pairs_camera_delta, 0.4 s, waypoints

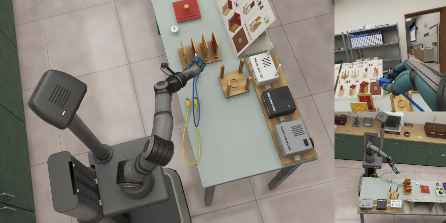R 124 -210 1599, 23 -60 76, 94 -5 -33, 6, tips 13 29 104, 20 48 105, 5 49 105. Base. Camera 1705, -8 -36 -93

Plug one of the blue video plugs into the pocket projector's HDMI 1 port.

position x=+7 y=-23 z=-109 rotation rx=+5.5 ry=-4.3 rz=+9.0 grip=-6 thumb thumb_x=+2 thumb_y=+14 thumb_z=-5 index index_x=-1 index_y=-7 index_z=-2 middle middle_x=+0 middle_y=-7 middle_z=-3 | base forward=+0 left=+0 turn_left=+0.0
